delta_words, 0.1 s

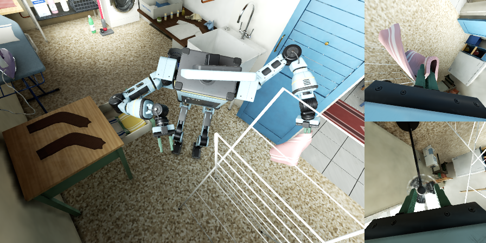R 3 838 426, 22 43 -87, 97 0 25, 44. L 861 861 579, 37 82 -44, 63 -57 -52, 4. Base. Camera 1806, 8 81 59, 100 -10 0

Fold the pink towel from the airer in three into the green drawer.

R right 0 L left 10 down 4 away 9 tipaway 6 tipleft 5 close 1
